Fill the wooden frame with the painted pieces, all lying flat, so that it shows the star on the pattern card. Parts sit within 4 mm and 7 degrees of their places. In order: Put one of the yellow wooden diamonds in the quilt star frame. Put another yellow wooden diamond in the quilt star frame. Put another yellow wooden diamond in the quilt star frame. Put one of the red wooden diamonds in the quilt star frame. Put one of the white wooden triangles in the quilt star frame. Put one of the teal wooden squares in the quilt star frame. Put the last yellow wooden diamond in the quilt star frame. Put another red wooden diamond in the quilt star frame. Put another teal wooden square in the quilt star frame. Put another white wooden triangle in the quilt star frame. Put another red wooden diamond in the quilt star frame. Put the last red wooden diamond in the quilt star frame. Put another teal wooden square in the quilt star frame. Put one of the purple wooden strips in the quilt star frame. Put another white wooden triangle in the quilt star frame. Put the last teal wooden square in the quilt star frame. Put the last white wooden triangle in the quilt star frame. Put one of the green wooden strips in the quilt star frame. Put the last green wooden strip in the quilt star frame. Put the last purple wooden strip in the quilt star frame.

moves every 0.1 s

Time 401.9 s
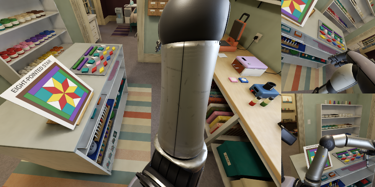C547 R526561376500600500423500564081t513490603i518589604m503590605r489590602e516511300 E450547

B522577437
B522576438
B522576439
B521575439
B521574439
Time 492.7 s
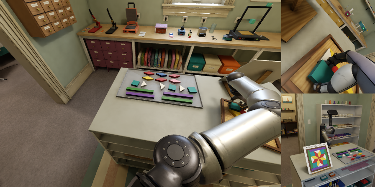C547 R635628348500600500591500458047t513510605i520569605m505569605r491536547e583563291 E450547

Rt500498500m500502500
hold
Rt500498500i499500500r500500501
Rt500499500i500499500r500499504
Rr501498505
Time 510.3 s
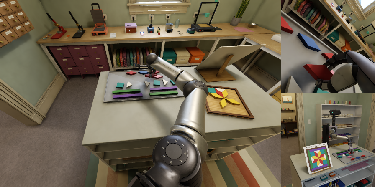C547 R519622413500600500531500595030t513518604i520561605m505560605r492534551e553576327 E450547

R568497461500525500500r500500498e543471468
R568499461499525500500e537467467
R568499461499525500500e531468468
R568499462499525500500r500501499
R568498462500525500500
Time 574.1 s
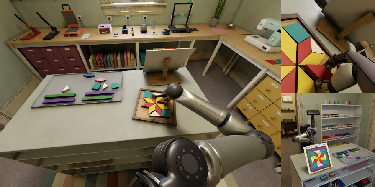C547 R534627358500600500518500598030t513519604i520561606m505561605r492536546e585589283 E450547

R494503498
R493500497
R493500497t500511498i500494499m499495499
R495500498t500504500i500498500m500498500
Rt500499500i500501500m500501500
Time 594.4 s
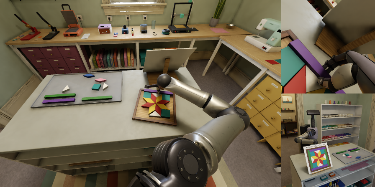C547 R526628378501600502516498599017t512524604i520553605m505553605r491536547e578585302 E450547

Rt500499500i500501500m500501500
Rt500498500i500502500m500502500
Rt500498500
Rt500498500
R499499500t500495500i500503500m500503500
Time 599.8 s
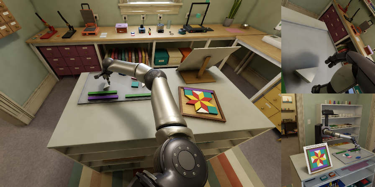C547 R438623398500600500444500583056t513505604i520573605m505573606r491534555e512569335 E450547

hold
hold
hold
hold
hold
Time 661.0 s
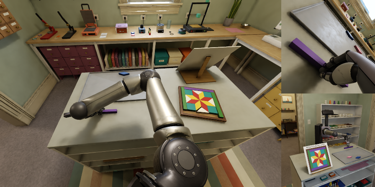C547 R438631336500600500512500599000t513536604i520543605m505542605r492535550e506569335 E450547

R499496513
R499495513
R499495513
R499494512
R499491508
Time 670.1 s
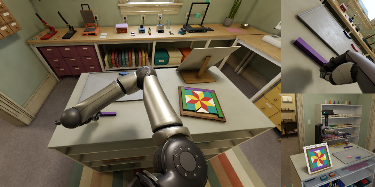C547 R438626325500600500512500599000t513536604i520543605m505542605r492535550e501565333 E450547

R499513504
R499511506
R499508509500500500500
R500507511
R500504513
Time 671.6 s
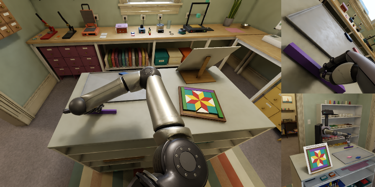C547 R437628339500600500512500599000t513536604i520543605m505542605r492535550e505566334 E450547

R499485499
hold
R500494499
hold
hold
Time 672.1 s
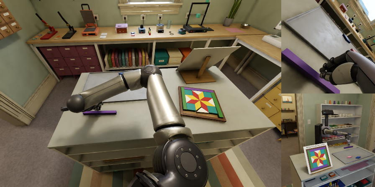C547 R437625339500600500512500599000t513536604i520543605m505542605r492535550e506564334 E450547

hold
R500498492
R500497484
R500498475
R500500471e492503499
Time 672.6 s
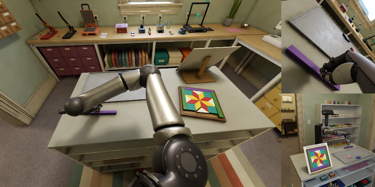C547 R437624334500600500512500599000t513536604i520543605m505542605r492535550e505563334 E450547

R501504473
R501507478
R500506487
hold
hold
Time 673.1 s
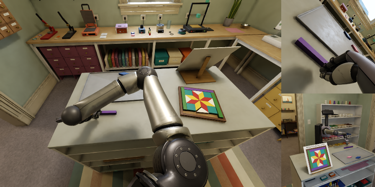C547 R437626327500600500512500599000t513536604i520543605m505542605r492535550e502565333 E450547

hold
R500504500
R500509501
R500512503
R500511506
R500509509
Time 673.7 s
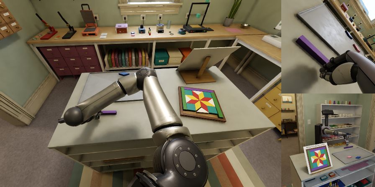C547 R437630329500600500512500599000t513536604i520543605m505542605r492535550e502567334 E450547

R500507512
R500504513
R500501513
R499498513
R499497513
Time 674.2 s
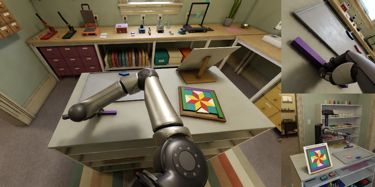C547 R437632334500600500512500599000t513536604i520543605m505542605r492535550e504567334 E450547

R499496513500500500500
R500495513
R500494513
R500493512
R500491508
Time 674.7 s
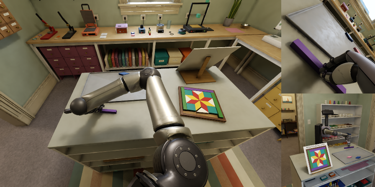C547 R437630340500600500512500599000t513536604i520543605m505542605r492535550e506566334 E450547

R499489504
R499486500
R500485499
R500489499
R500494499
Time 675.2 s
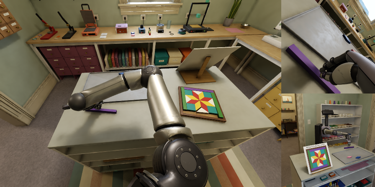C547 R437625342500600500512500599000t513536604i520543605m505542605r492535550e507564334 E450547

hold
hold
hold
R501498507
R501497516
R502497527
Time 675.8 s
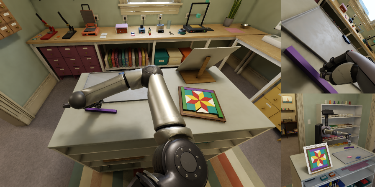C547 R437624344500600500512500599000t513536604i520543605m505542605r492535550e507564334 E450547

R503499533
R503504531e508508502
R502507525e503507501
R501507514e502506501
hold
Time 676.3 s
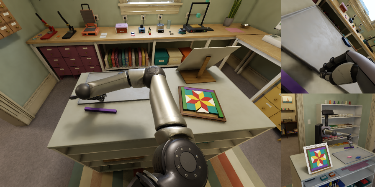C547 R438626356500600500512500599000t513536604i520543605m505542605r492535550e510565335 E450547

hold
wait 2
R500499499
R500500499
R500505498
R500511497
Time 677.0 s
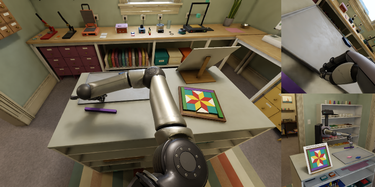C547 R438627356500600500512500599000t513536604i520543605m505542605r492535550e510566335 E450547

R499514494
R499514492
R499511488
R499507486
R499504485
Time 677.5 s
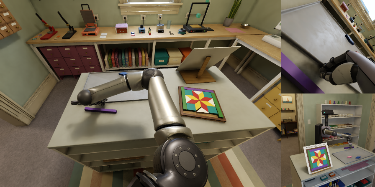C547 R438632353500600500512500599000t513536604i520543605m505542605r492535550e508568335 E450547

R499501485
R499499485
R499497484
R498496484
R498495484
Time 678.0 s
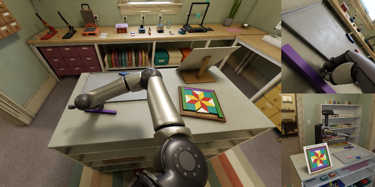C547 R437632346500600500512500599000t513536604i520543605m505542605r492535550e507568335 E450547

R498494485
R499493486
R499491490
R499489494
R499486497
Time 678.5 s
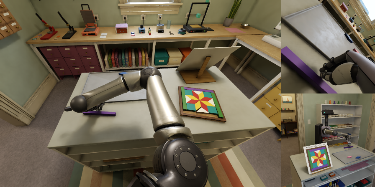C547 R437629342500600500512500599000t513536604i520543605m505542605r492535550e506566334 E450547

R500485498
hold
R500494499
hold
hold
hold
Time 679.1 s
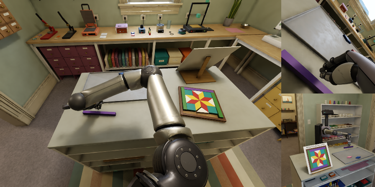C547 R437626342500600500512500599000t513536604i520543605m505542605r492535550e506564334 E450547

R500500493500496500500
R499501487500492500500t500501500i499500500m501500500r500499501
R499501488t500492501i500507501m501509501r500499503
Rt500484501i500514501m500516501r500499504
R500500497500499500500t499484500i501514500m500513500r500500504
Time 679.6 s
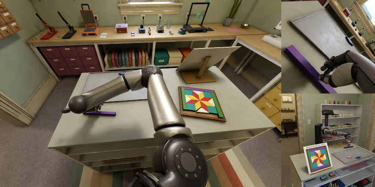C547 R436626339500600500505500600007t513530605i520549606m506549605r492534553e507564334 E450547

Ri500510500m500510500
R500499499
Rm500503500
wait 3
R500500499
R500504499e501506501
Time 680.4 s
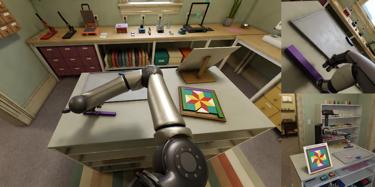C547 R437626339500600500505500600027t512519604i520559606m506559605r492534555e507564334 E450547

R500508499
R500512499
R500513499t500501500i500498500
R500512498t501506499i500496499m500497499
R500509498t500502500i500498500m500498500
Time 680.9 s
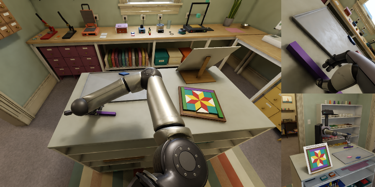C547 R437630339500600500505500600027t512520604i520558606m506559605r492534555e506567335 E450547

R500505499t500505499i500497499m500497499
Rt500499500i500501500m500499500
hold
Rt500502501i500497501m500497501
Ri500496500m500496500
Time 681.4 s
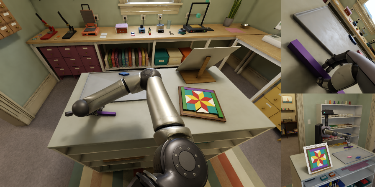C547 R437632339500600500505500600022t513522604i520557605m506557605r492534555e506568335 E450547

Rt500504500i500495500m500495500
Rt500505500i500494500m500495500
Rt500505500i500495500m500495500
Rt500502499i499498499m500499499
Rt501508497i499497498m499498498r500500499
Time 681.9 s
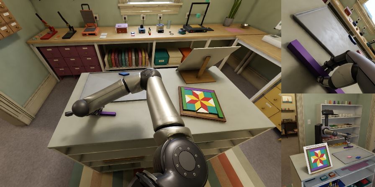C547 R437632339500600500505500600013t513525605i520551606m506551606r492534555e506568335 E450547

Rt501514495i499495497m499496497r500500497
Rt501515495i499494498m499494498
R500497499499500500500i499493498m500494498
R500496500496500500500r500500498
R500495502490500500500r500500498
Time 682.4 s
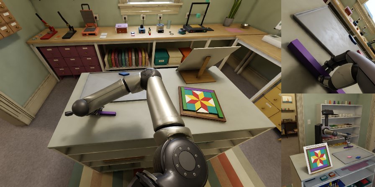C547 R437632339500600498505502600012t512527604i520551605m505552605r492534552e506567335 E450547

R500495504484500501500r500500498
R500496506480500501500
R500497506478500502500t502513496r500500498
R500499506476500502500
R500500506476500502500
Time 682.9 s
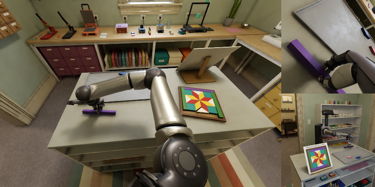C547 R437631341499595470505530595012t513527604i520551605m505551605r492534549e511568335 E450547

R500500507476500501500r500501498
R500501507476500501500
R500501506476500502500
R500503506477500502500
R500503505480500502500
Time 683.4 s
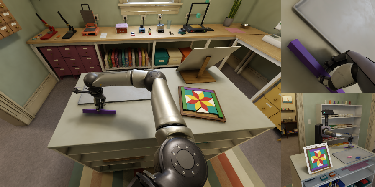C547 R437631343497578438504562578012t513527604i520551605m505551605r492535547e511571335 E450547

R500504504482500501500r500501499
hold
R500501500494500500500
hold
hold
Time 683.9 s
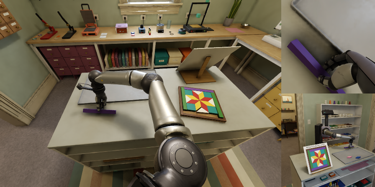C547 R437632344497567426503574567012t513527604i520551605m505551605r492536547e509574335 E450547

hold
Rt501509497i499495498m500495498
R501500499t500503499i500498499m500498499
Rt500499500i500501500m500501500
Rt500498500i500502500m500502500
Rt500497500i500504500m500504500
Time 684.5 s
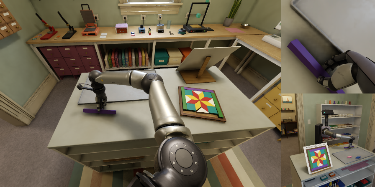C547 R437632344497567426503574567015t513525604i520552605m506552605r492536547e509574335 E450547

hold
hold
Rm500504501
Rm500505501
R500500501
R500500503m500506501
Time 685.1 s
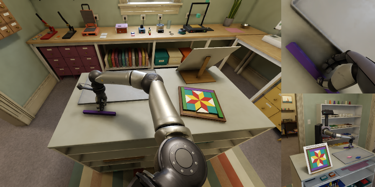C547 R437632344497567426503574567019t512523604i520556605m505553604r492536547e509574335 E450547

R500500506m500506502
R500499509501500500500t500498500i500503500m500509502r500499501
R500495508504500500500t500497500m500510502r500499504
R500491506509500499500t500496500i500504500m500512501r500498505
R500486501517500499500t500496500i500504500m500512501r500498505
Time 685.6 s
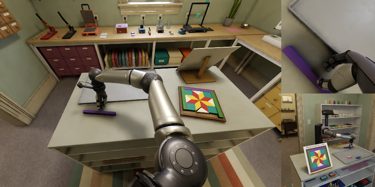C547 R437631347497570429503571570026t512521604i520558605m505560606r492535550e509573335 E450547

R500482497525500499500t500496500m500509500r500499505
R499481491533500498500m500502500e513483500
R499483487539500498500m500496499e506484499
R499488486540500498500m500494499r500500501e500488499
R499492487537499498500r500500501
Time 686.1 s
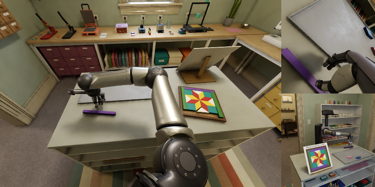C547 R437625345499595469505531595034t512517604i520562605m505564605r492534555e512566335 E450547

R499495490530499499500
R499497493522500499500
R499499496513500499500
hold
R500500499502500500500
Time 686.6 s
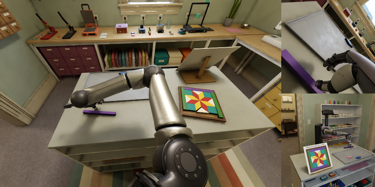C547 R437625344500600499504501600033t512517604i520562605m505562605r492534555e509564335 E450547

hold
hold
R499501492500501500500i499500500m500501500
R499504486500502500500t501504500i499498500m500498500r500500499
R499509485t500502500m500497500r500500501
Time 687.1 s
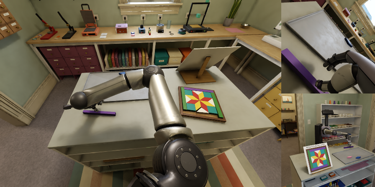C547 R436625342500600500505500600032t512517604i520561605m505562605r492534555e508565334 E450547

R499512489t501503500m500499500r500501500
R500514494t501508498i500496499m500496499r500500498
R500514497t500501500i500499500m500499500r500500499
R500512498t500504500i500498500m500497500
R500509498t500497501i500501501m500501501r500500501
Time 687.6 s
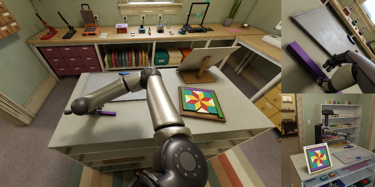C547 R436631340500600500506500600024t513522604i520558605m505559605r492534554e506567334 E450547

Rt500504500i500498500m500498500
R500502499t500499500i500499500m500499500r500500501
Rt500504499i500498499m500498499
Rt500502500i500497500m500497500
Ri500496501m500496501
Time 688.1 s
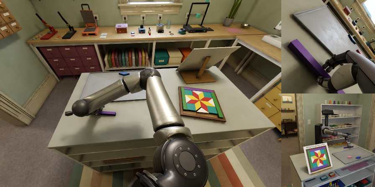C547 R437633340500600500506500600019t513525604i520556605m505557604r492534555e506567334 E450547

Rt500502501i500497501
Ri500495500m500495500
Rt499503501i500493500m500494500
Rt499500500i500497500m500494500
Rt500505499i500498499m500499499
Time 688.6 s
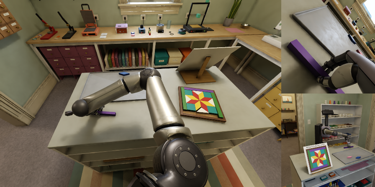C547 R436632340500600500506500600013t513525605i520551606m505551606r492534555e506567334 E450547

Rt501511496i499497498m500498498r500500498
Rt502517494i499494497m500496496
Rm500494497r500500497
Ri499491497m499492497
R500497500497500500500t501513496r500500498
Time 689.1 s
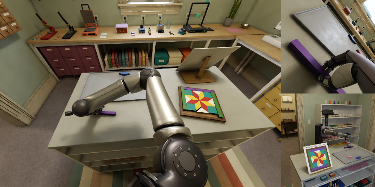C547 R437633340500600500506500600011t513528604i520551605m506552605r492534553e506567334 E450547

R500496501494500500500r500500498
R500495503487500501500
R500496505482500501500t501514495m500494497r500500498
R500497507477500502500
R500498507476500502500t502515495i499493498r500500498
